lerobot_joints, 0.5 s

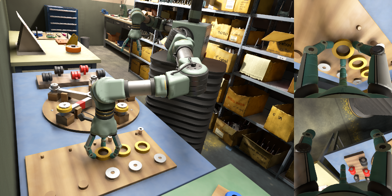R joints 90 36 -78 117 -129 126 126, 428 -144 199, 0 0 -100, 0 100 0, 142, tips 0 -82 147, 71 41 147, -71 41 147. L joints 106 119 -115 91 -127 95 -112, 130 694 27, 0 0 -100, 53 -85 0, 54, tips 0 35 146, 30 -17 146, -31 -18 146. Torso joints 352. Base. Camera -177 1191 523, 29 -86 -42, -92 -37 12
{"right_j1.pos": 89.8, "right_j2.pos": 36.4, "right_j3.pos": -77.8, "right_j4.pos": 116.5, "right_j5.pos": -129.0, "right_j6.pos": 125.7, "right_j7.pos": 126.3, "right_grip.pos": 100, "right_thumb_x.pos": 0.0, "right_thumb_y.pos": -81.8, "right_thumb_z.pos": 146.7, "right_index_x.pos": 70.7, "right_index_y.pos": 40.8, "right_index_z.pos": 146.7, "right_middle_x.pos": -70.7, "right_middle_y.pos": 40.8, "right_middle_z.pos": 146.7, "left_j1.pos": 106.4, "left_j2.pos": 119.5, "left_j3.pos": -115.3, "left_j4.pos": 91.5, "left_j5.pos": -127.1, "left_j6.pos": 94.9, "left_j7.pos": -112.0, "left_grip.pos": 38, "left_thumb_x.pos": 0.0, "left_thumb_y.pos": 34.9, "left_thumb_z.pos": 146.2, "left_index_x.pos": 29.8, "left_index_y.pos": -17.4, "left_index_z.pos": 146.1, "left_middle_x.pos": -31.3, "left_middle_y.pos": -17.9, "left_middle_z.pos": 146.0, "t1.pos": 352.4, "forward.pos": 0.0, "left.pos": 0.0, "turn_left.pos": 0.0}

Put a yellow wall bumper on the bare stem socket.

{"right_j1.pos": 89.8, "right_j2.pos": 36.4, "right_j3.pos": -77.9, "right_j4.pos": 116.4, "right_j5.pos": -129.0, "right_j6.pos": 125.7, "right_j7.pos": 126.2, "right_grip.pos": 100, "right_thumb_x.pos": 0.0, "right_thumb_y.pos": -81.8, "right_thumb_z.pos": 146.7, "right_index_x.pos": 70.7, "right_index_y.pos": 40.8, "right_index_z.pos": 146.8, "right_middle_x.pos": -70.7, "right_middle_y.pos": 40.8, "right_middle_z.pos": 146.8, "left_j1.pos": 101.8, "left_j2.pos": 115.4, "left_j3.pos": -104.4, "left_j4.pos": 97.6, "left_j5.pos": -128.8, "left_j6.pos": 105.1, "left_j7.pos": -108.2, "left_grip.pos": 27, "left_thumb_x.pos": 0.0, "left_thumb_y.pos": 14.9, "left_thumb_z.pos": 139.6, "left_index_x.pos": 6.5, "left_index_y.pos": -3.8, "left_index_z.pos": 135.6, "left_middle_x.pos": -6.0, "left_middle_y.pos": -3.4, "left_middle_z.pos": 135.5, "t1.pos": 352.8, "forward.pos": 0.2, "left.pos": 0.0, "turn_left.pos": 0.0}
